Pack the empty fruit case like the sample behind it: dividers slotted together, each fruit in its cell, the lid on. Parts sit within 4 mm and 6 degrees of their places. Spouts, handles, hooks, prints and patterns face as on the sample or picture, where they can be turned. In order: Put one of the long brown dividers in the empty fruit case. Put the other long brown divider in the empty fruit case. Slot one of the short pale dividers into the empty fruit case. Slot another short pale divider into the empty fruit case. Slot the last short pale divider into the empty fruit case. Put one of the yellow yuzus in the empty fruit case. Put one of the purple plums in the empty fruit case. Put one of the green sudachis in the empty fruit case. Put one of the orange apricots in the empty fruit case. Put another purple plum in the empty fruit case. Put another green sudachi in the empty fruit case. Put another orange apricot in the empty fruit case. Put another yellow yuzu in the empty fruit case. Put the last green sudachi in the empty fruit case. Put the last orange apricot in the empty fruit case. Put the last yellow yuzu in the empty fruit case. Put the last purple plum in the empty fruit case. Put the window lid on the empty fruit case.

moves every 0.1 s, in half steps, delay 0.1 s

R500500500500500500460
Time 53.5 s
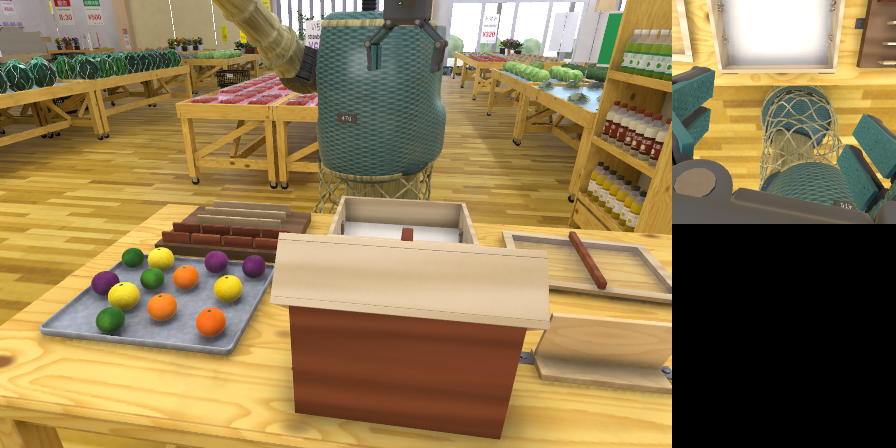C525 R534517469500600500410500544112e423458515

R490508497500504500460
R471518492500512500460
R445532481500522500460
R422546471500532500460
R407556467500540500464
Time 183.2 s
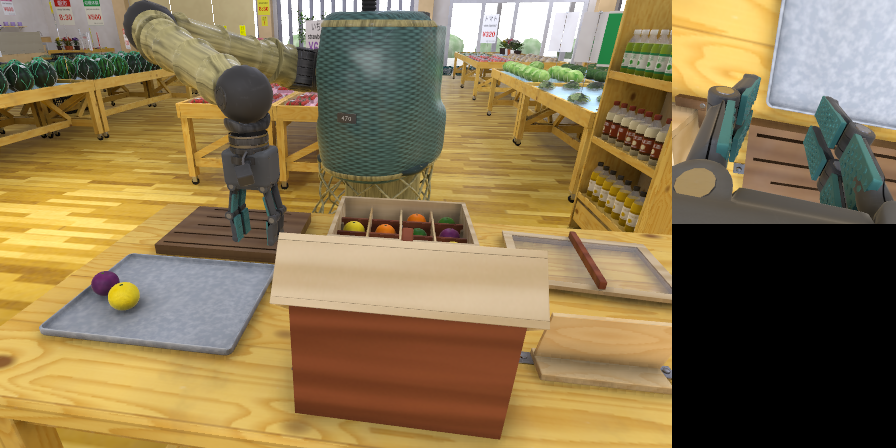C525 R459579414501600501404500527053e394500513

R388502441498504502500
R388502441498504502500
R388502441498506502500
R390504441
R398510444498504502500
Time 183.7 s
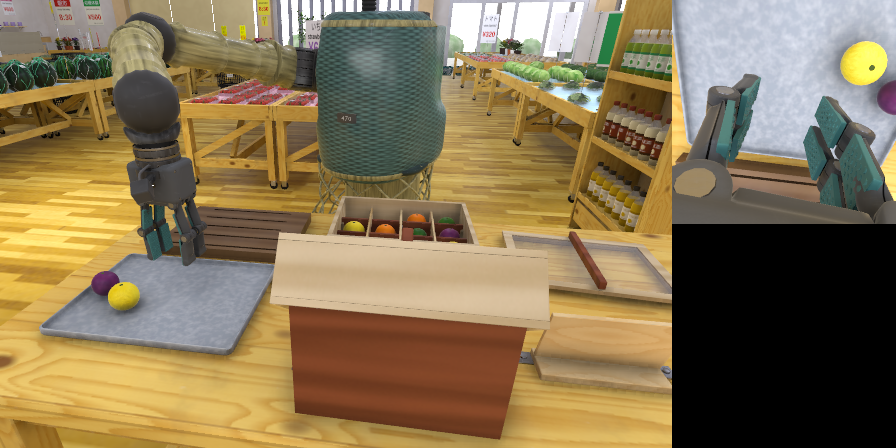C525 R428580398500600501405500531052e394507511

R411520453498504500500
R442530469
R472532483
R493522493
hold
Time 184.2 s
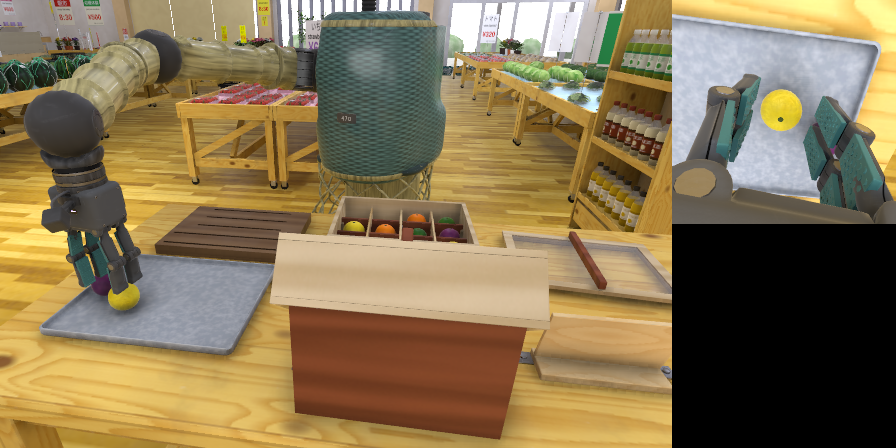C525 R411586389501600501405501532053e397514508

hold
hold
hold
R502504500
R502508500
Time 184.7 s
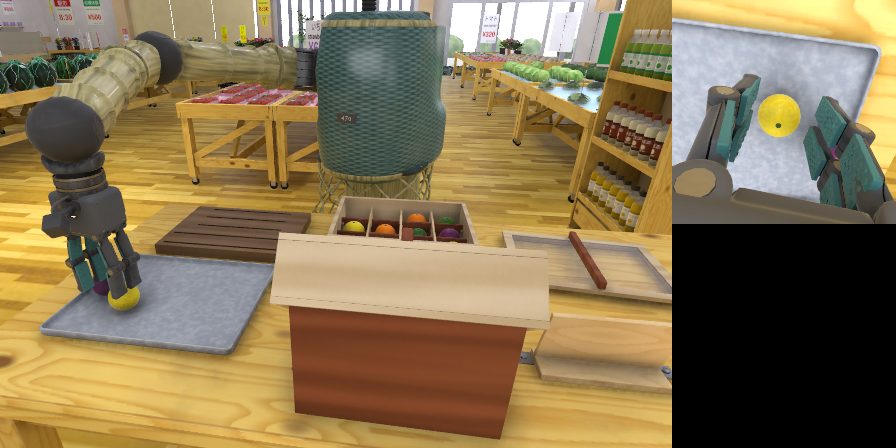C525 R411587389500600500405500532052e397514507

R500510500
R500510500
R500510502
R502508502
R500508500
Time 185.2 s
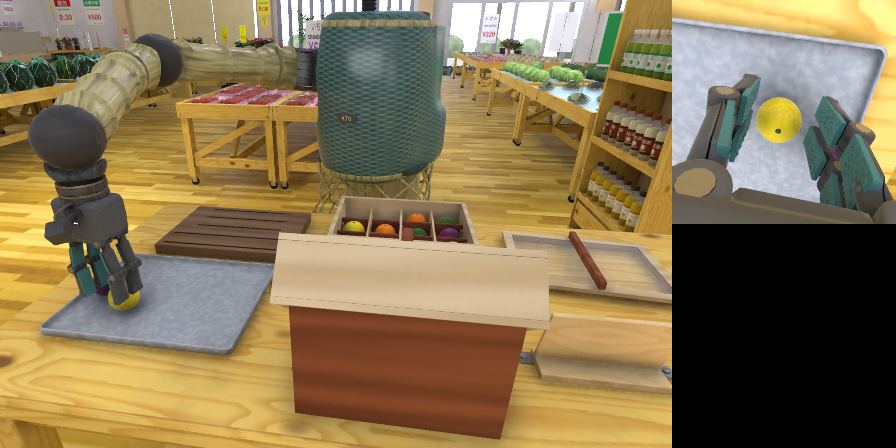C525 R411590389500600500405500532053e397515507

R500510500
R500510500
R502510500
R502508500
R502508500
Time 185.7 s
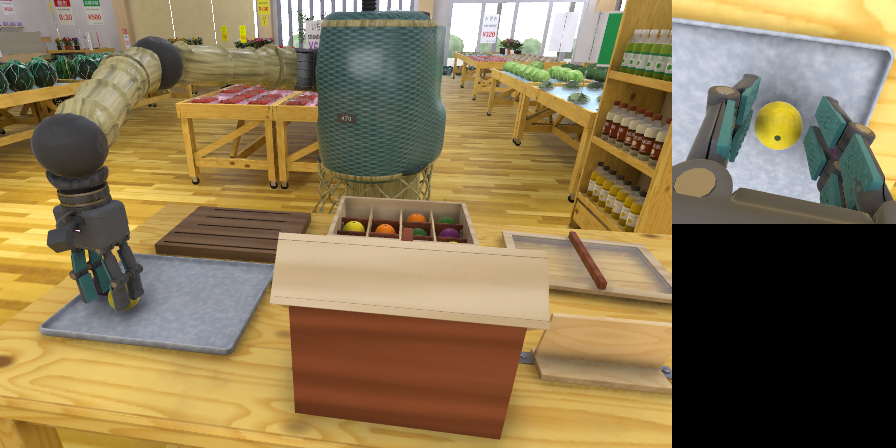C525 R411592389500600500405500532053e397517507

R500504500
hold
R500500502500502502489
hold
R502498500500500500500
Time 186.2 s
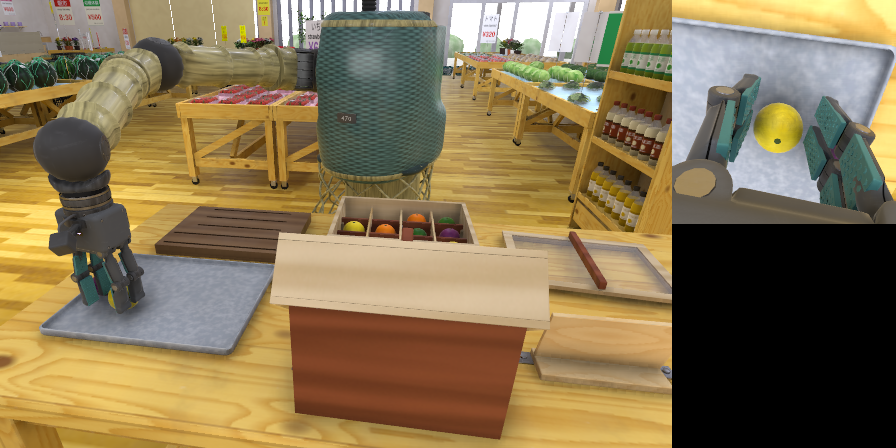C525 R411593389500600500406500533048e397517507

hold
R500500500
hold
hold
R500478500
R502452502
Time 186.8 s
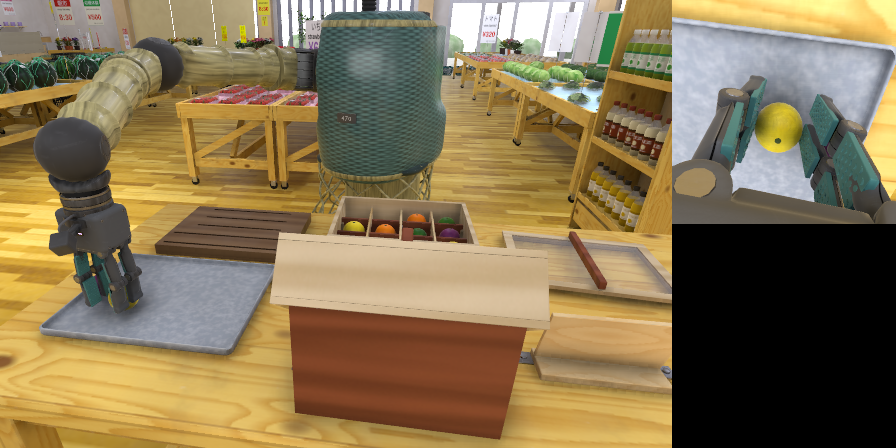C525 R411593389500600500406500533043e397517507

R515422508
R535412520500498500500
R565428538500496500500
R591456555502496500500
R605480564502496500500
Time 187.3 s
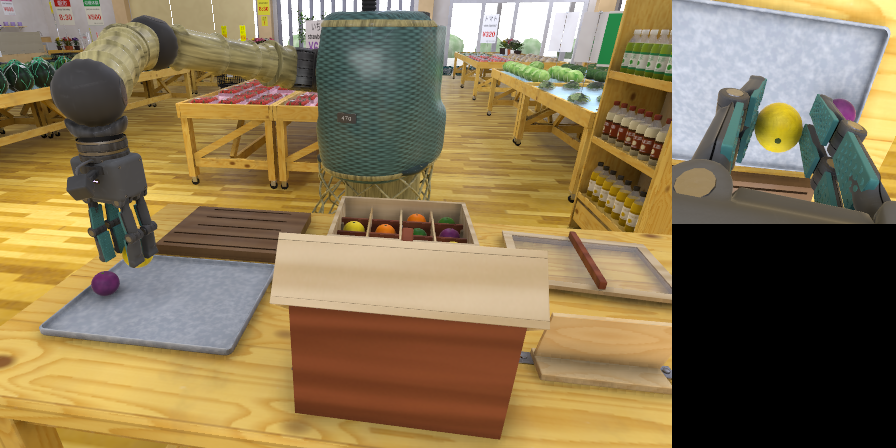C525 R421575395500600499405500531043e395506511

R609494567502494500500e488464520
R611500569
R611500567502496500500
R611500567502494498500
R613502567502494498500
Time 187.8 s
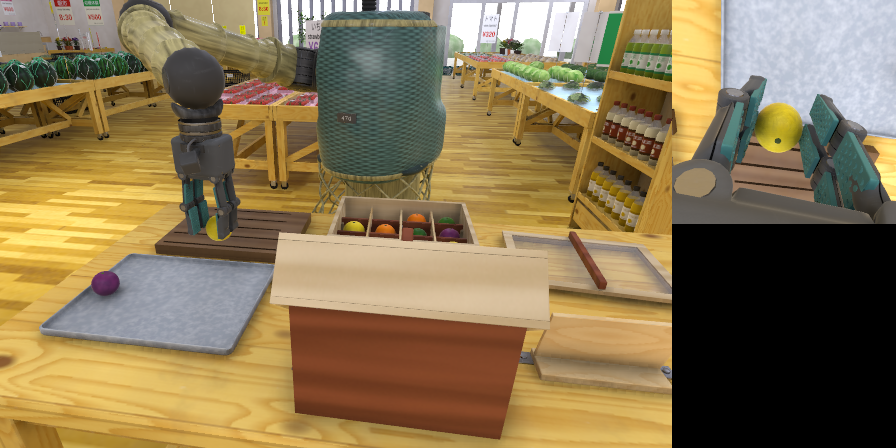C525 R450573413499600500404499527043e392497516

R611502567502496500500
R611500567500496500500
R609500565500494498500
R611500567502494498500
R611500567
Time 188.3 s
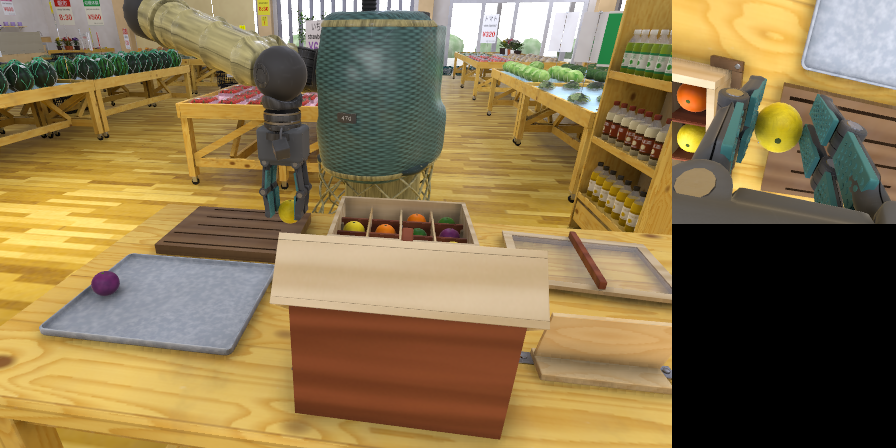C525 R480573431499600499403499522043e396491515

R611500565502496500500
R611500567502494500500
R611500567502494500500
R611500567500496498500
R607502563500496498500
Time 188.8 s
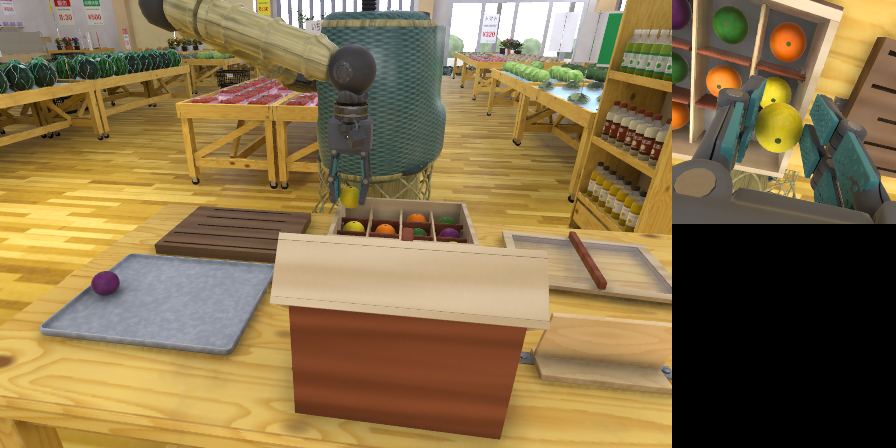C525 R513573452499600499402499518043e411485507

R589520553502496500500
R570540542502496500500
R539552523
R513554508
R500546502
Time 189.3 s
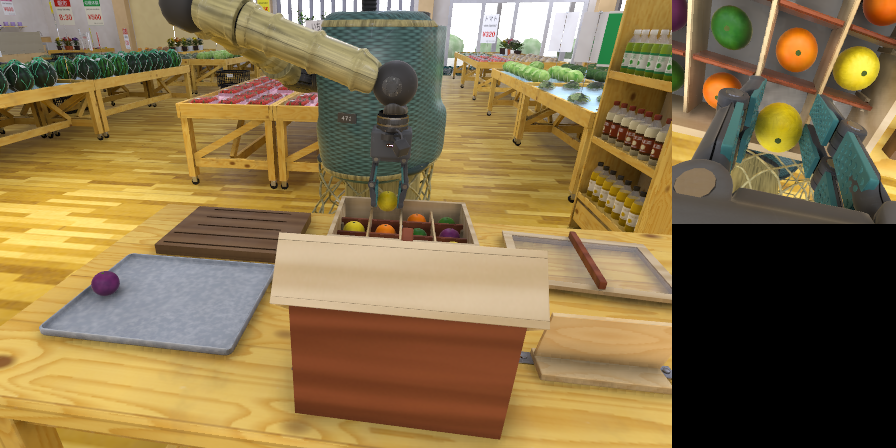C525 R528582461499600500401499516043e421486501

R500534500
R500516500
hold
hold
hold
R500500500500500500505
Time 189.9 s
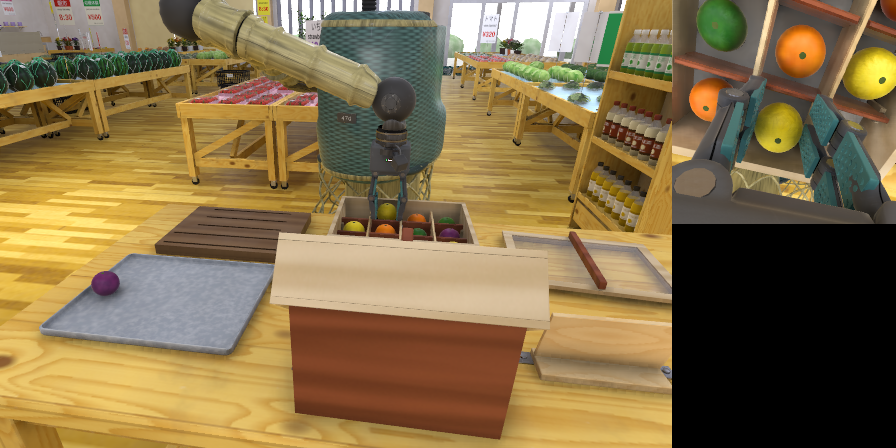C525 R528588461499600500401499516043e422490499

hold
hold
hold
R500496500
R500478500
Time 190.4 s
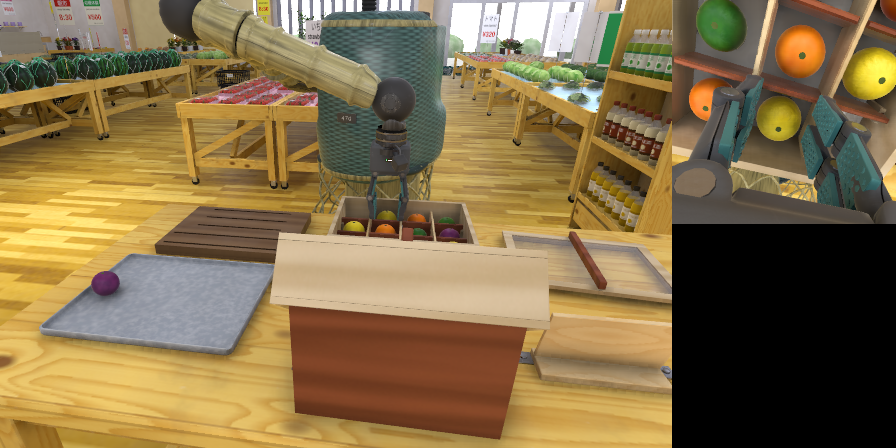C525 R528588461499600500401499516048e422490499

R494460497
R464454482500502500500
R430460468500506498500
R404478456500508498500
R393496451500508500500
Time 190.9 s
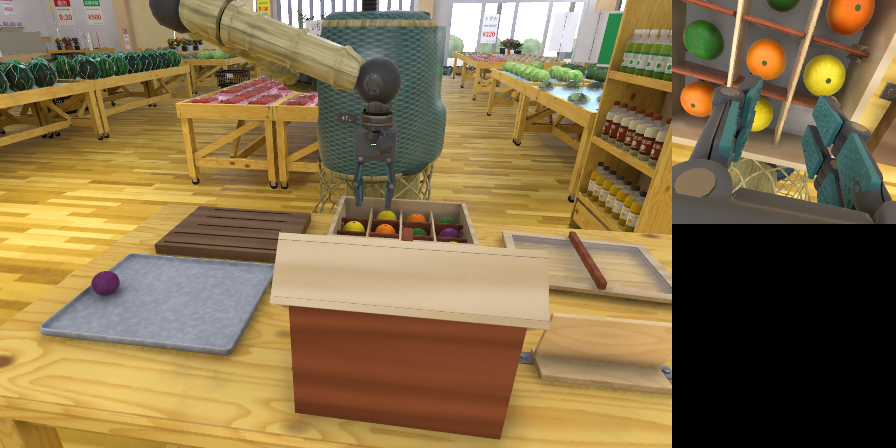C525 R518579456500600500402500518048e415486504

R391502449500508502500
R391502449500508502500
R389500447500510500500
R389500449500510500500
R389502447500508502500
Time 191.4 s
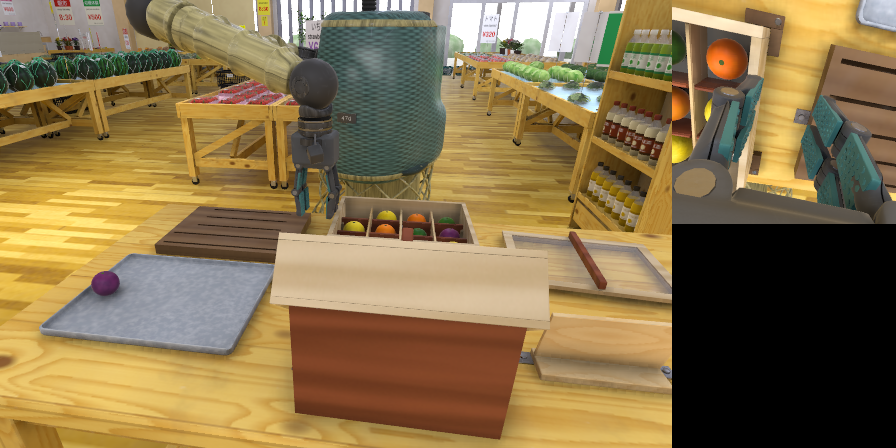C525 R484579440500600500404500527048e395491515

R391502447498508502500
R389502447498508500500
R389502449500508500500
R389502449500510502500
R391500447498510502500
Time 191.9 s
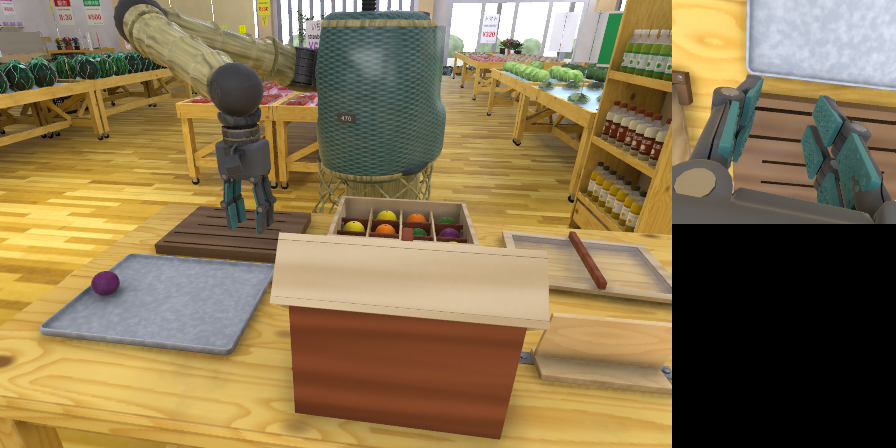C525 R457579427501600501406500534048e387495521

R389500447498508500500
R391502449500508500500
R391502447500508502500
R391500447498508502500
R391500449498510502500
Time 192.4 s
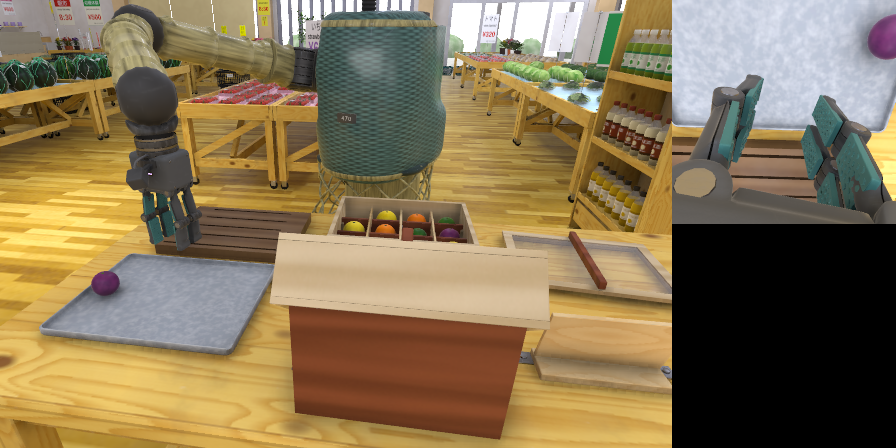C525 R423579411501600501409500542048e383501522

R391504449498510502500
R401512452498508502500
R416520458498506502500
R446528472
R474530485498502502500
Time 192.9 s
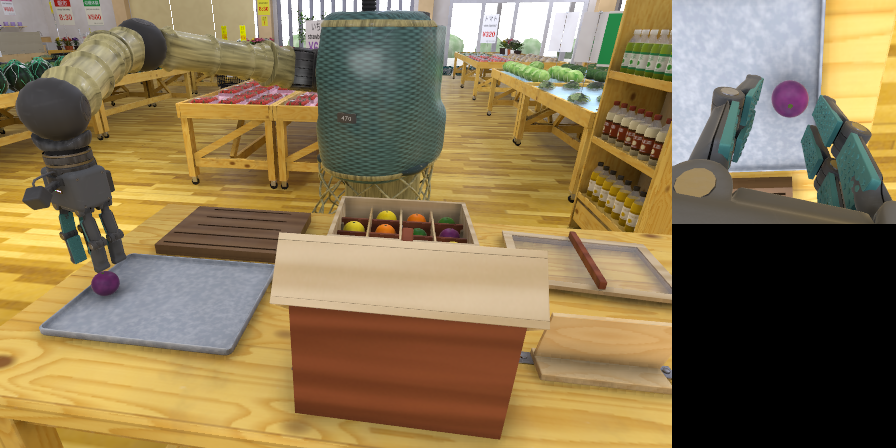C525 R399583401500600501412500548048e385507519

R493520495
R502506498
hold
R504498500500500500500
R502500500
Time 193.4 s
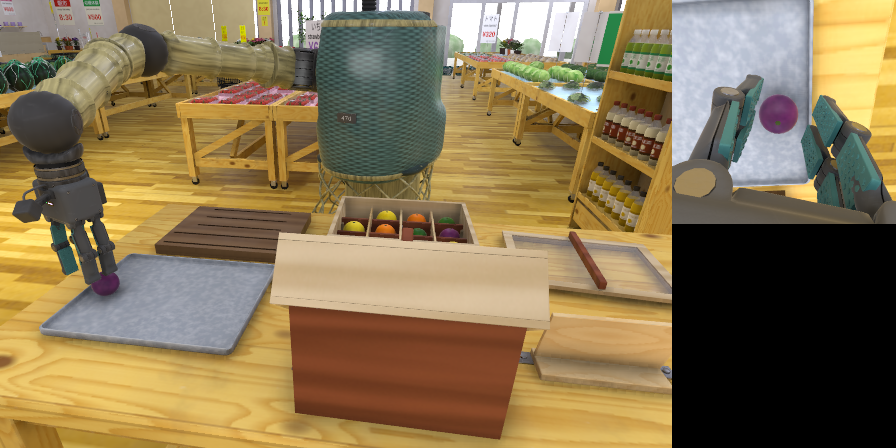C525 R397586399500600500413500549048e386510517

R502504500
R502508500
R502510500
R500510500
R500510500
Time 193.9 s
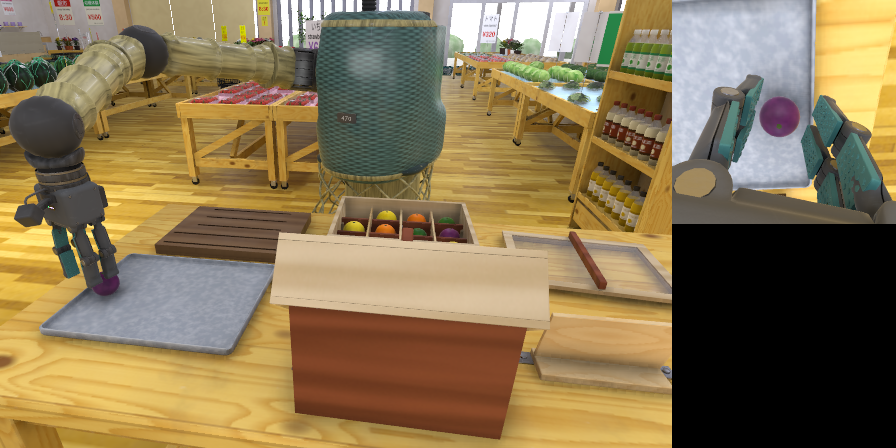C525 R397588399500600500413500549048e386511517

R500512500
R502512500
R502512500
R500510500
R500510500
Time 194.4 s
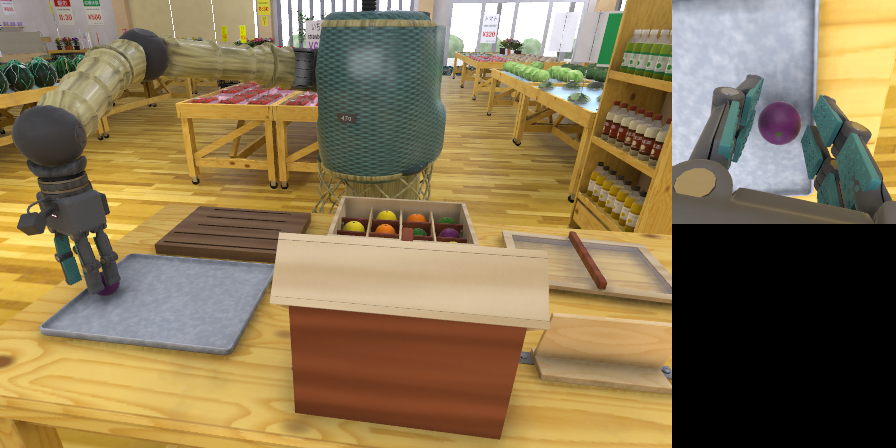C525 R397591399500600500413500548048e386513517

R500510500
R500510500
hold
hold
R502498500500500500490
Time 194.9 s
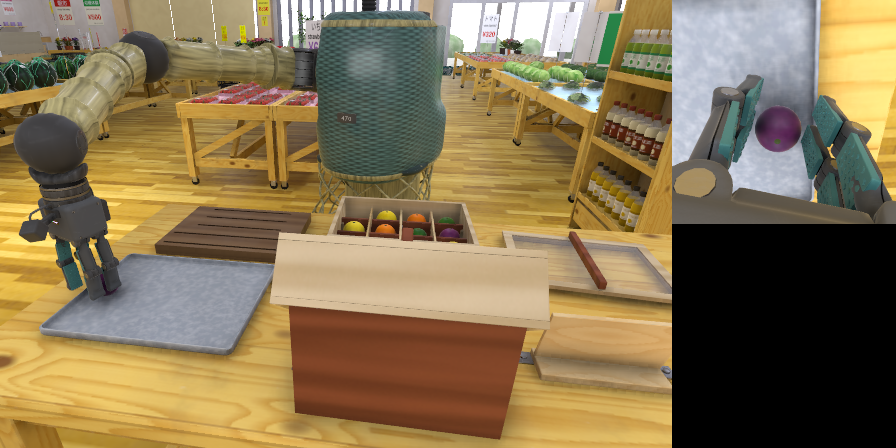C525 R397594399500600500413500548048e386514517

hold
hold
R500500500
hold
hold
R500480500
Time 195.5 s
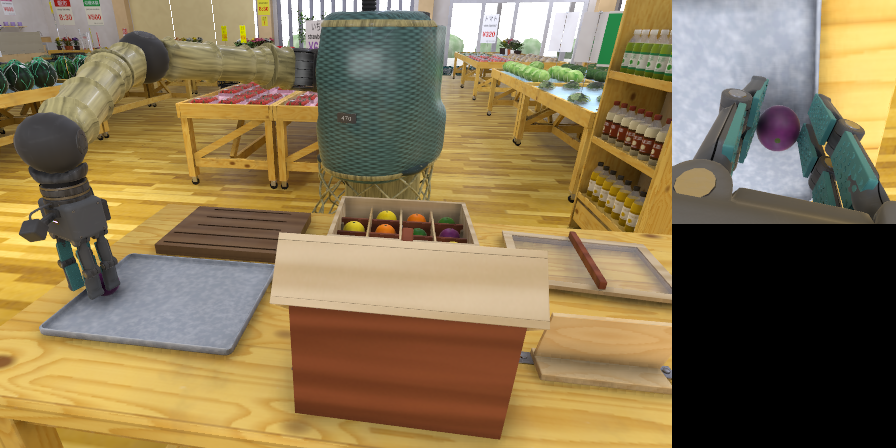C525 R397594399500600500413500548040e386514517

R502456502
R513424508500496500500
R530412516500492500500
R562424531500484500500
R591452547500476500500
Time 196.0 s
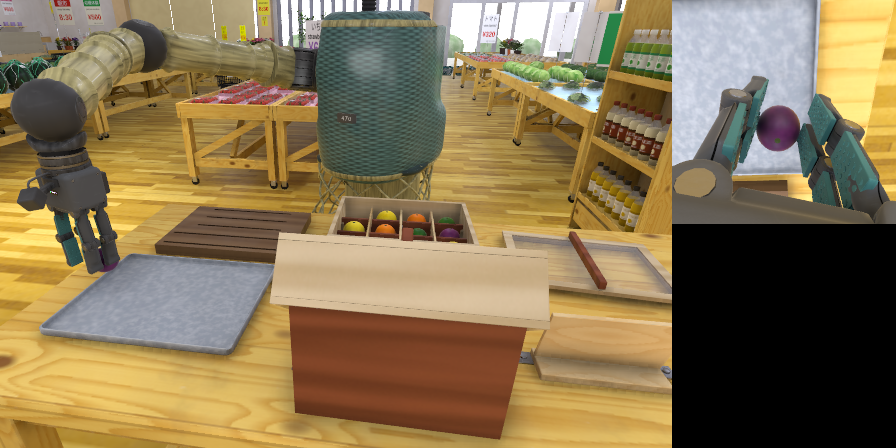C525 R400580401500600500411500546040e385506519

R606478555500472500500
R610492559500470500500
R612500561502468500500
R612500559502468498500
R614500558502468498500
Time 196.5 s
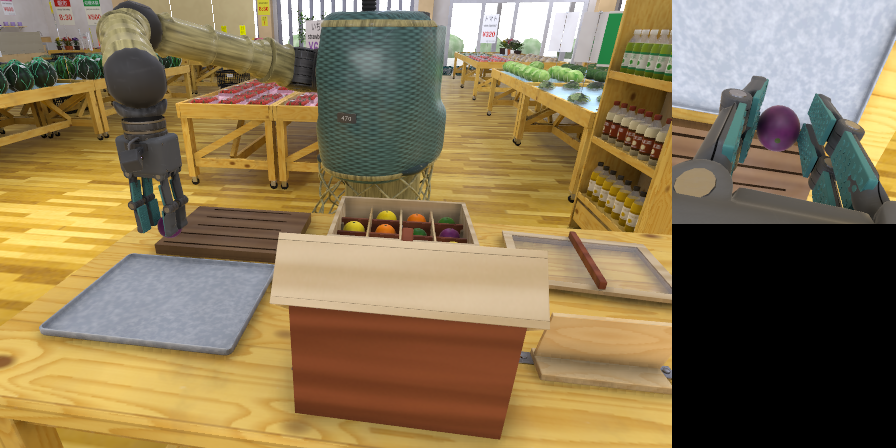C525 R427573415499600499402499522040e381497525

R612500559502470498500
R612500559502470500500
R612502559502468500500
R614502558502468498500
R612500559502470498500
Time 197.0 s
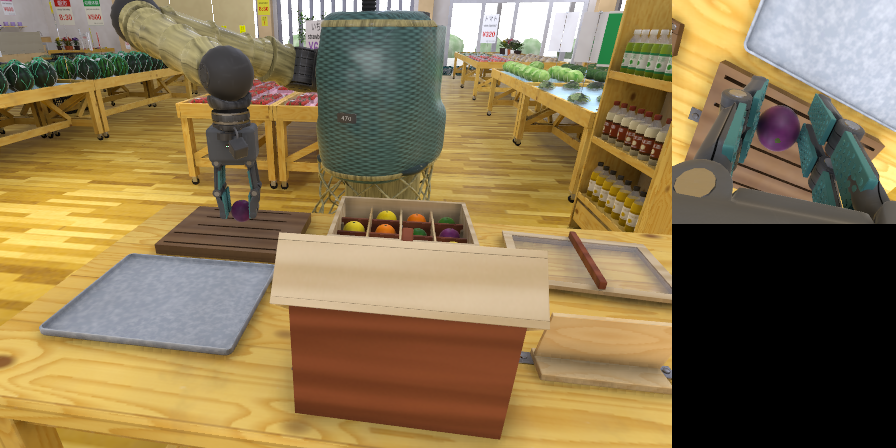C525 R458573432499600499400499492040e384493524

R610500559500470500500
R612500559500470500500
R612500559502470498500
R612500559502470498500
R610500559502468500500
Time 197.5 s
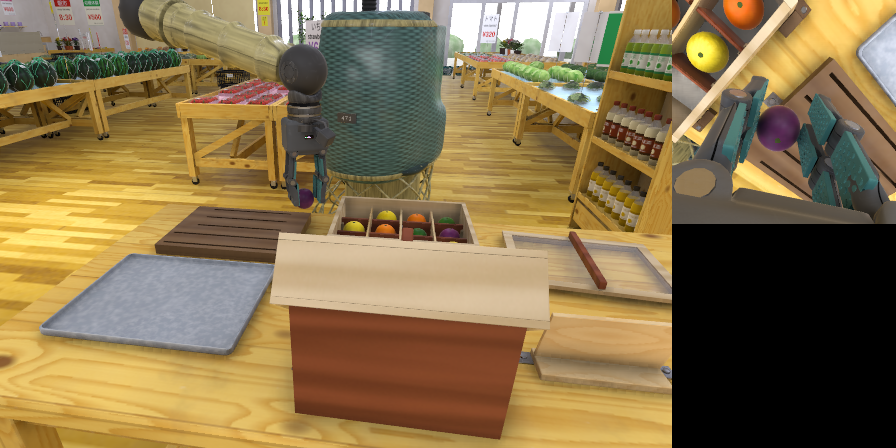C525 R488573448499600499406499465040e393490517

R610502557502470500500
R592520547500476498500
R567540538500480498500
R533552522
R511554509
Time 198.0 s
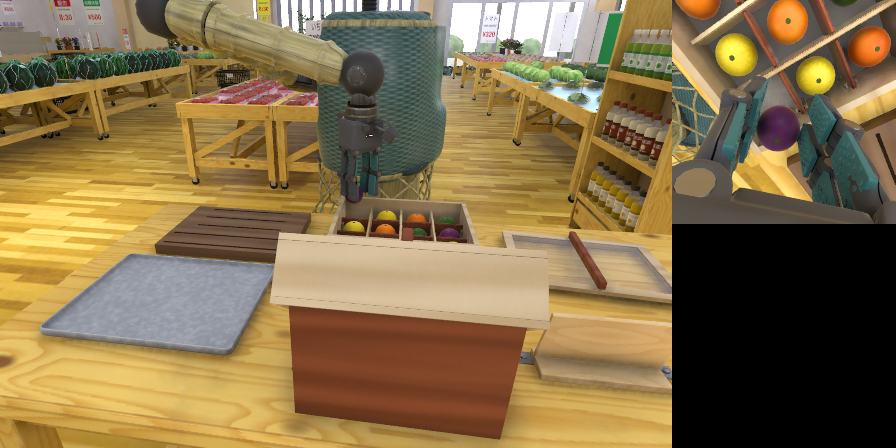C525 R514578462499600499418499442040e407490507

R501544506
R497528504
R497514504
hold
hold
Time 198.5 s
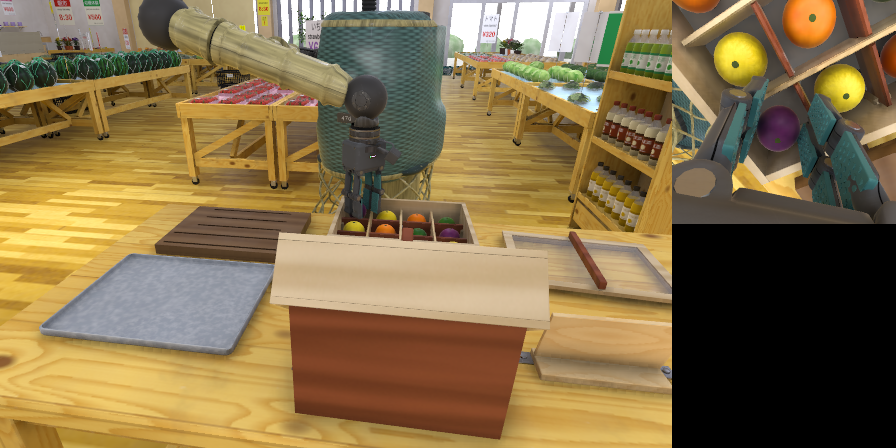C525 R515588464500600500419500442040e407495505

hold
R502500498500498500504
hold
R500500500
hold
R502490500
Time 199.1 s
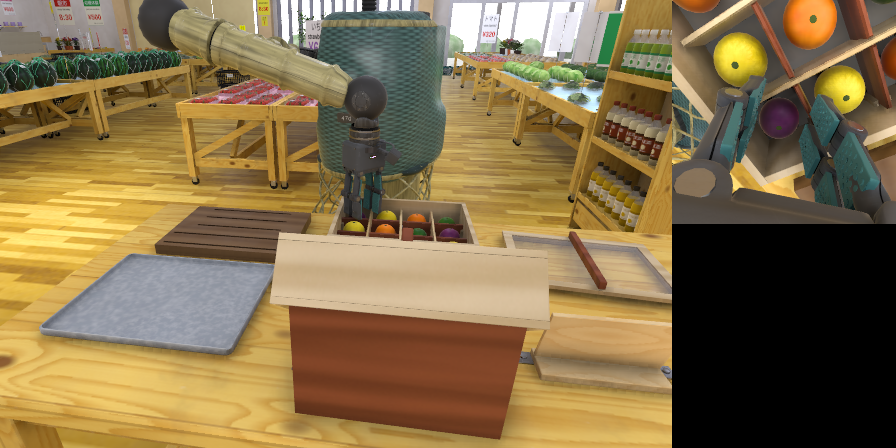C525 R515588464500600500419500441044e407495505

R505472495
R505450495
R502430498
R500428500
R500444500
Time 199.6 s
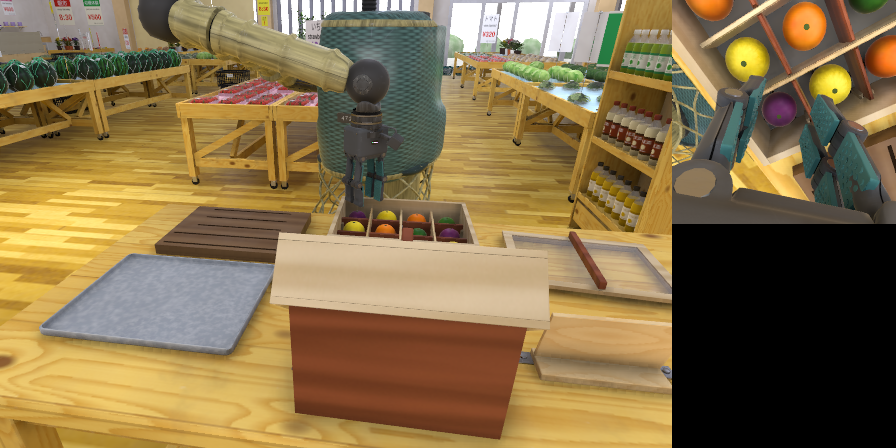C525 R515578463500600499419500441044e407490507

R500468500
hold
hold
hold
hold
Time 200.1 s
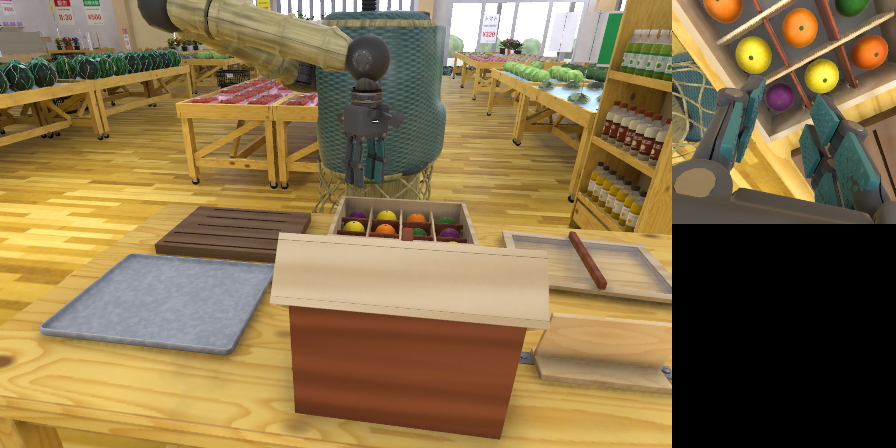C525 R515570463500600500419500441044e407486508

B500500501
B502500509
B506500523
R504500498 B510500538
B513501552
B515501562
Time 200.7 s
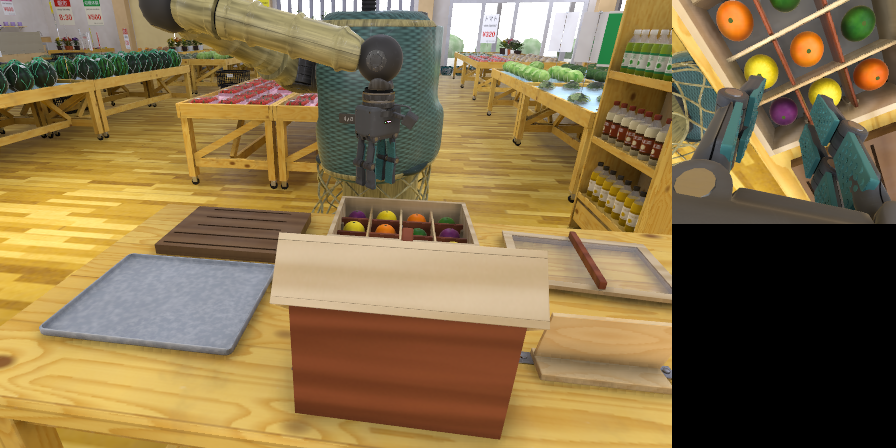C525 R524570460500600499423500436044e413486498

B516501567
R502500500 B517501568
B516501565
B514501558
B512501547
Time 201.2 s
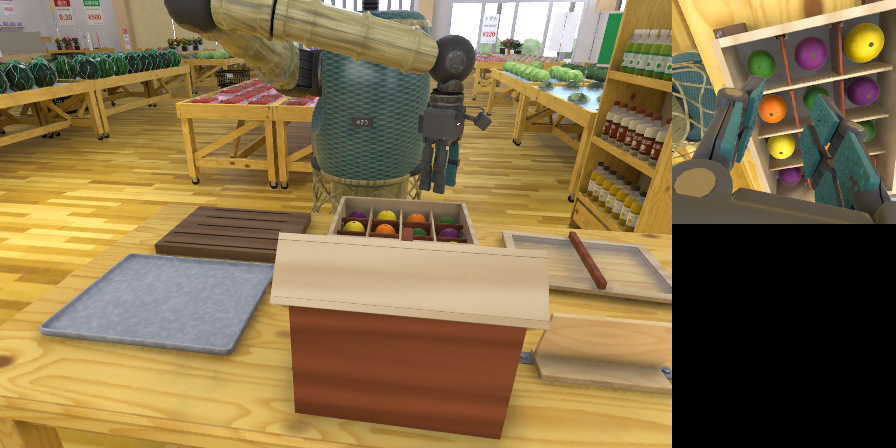C525 R557570455500600500441500419044e440486465

B508500532
R496500500 B504500515
hold
R496498500
hold
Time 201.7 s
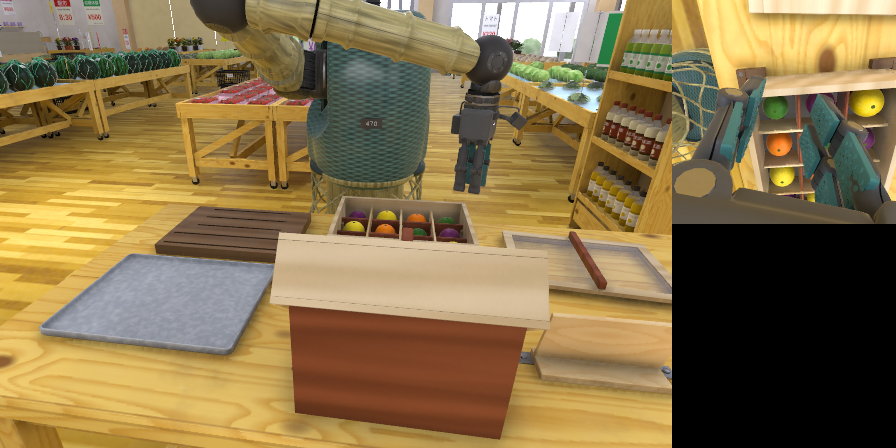C525 R570570455500600499450500414044e453486453

hold
hold
R517502492500512500490
R538506479500526500500
R562512466500542500500
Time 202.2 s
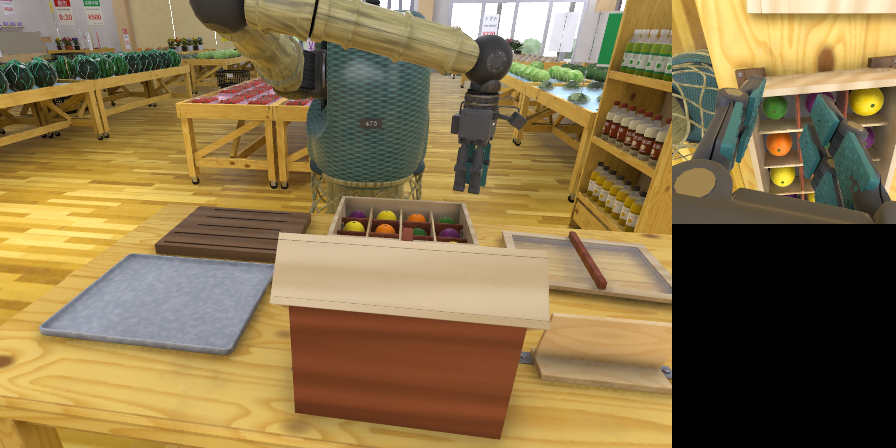C525 R571570454500600500447500415041e454486453

R581514456500556500500
R592514448500566500500
R600516445500572500500
R600518445500572500500
R602518443498572500500
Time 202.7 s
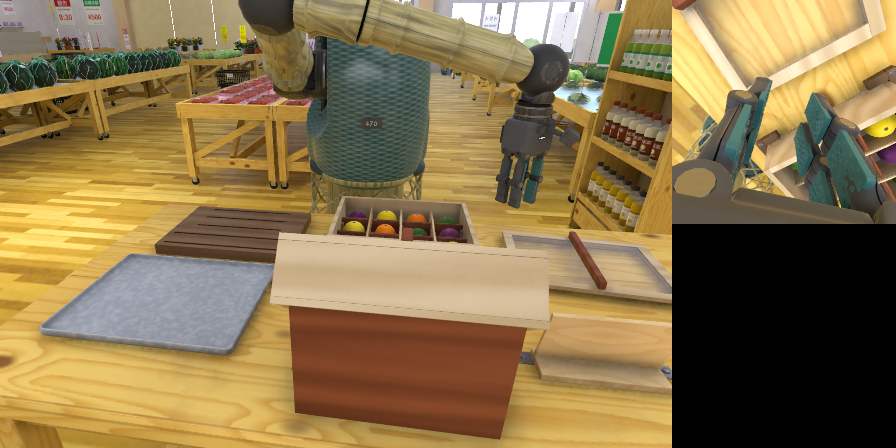C525 R593574442499600501411500455034e477487451

R602518443498572498500
R596526446498568498500
R575544458498554500500
R551560472498538500500
R526556485498520498500
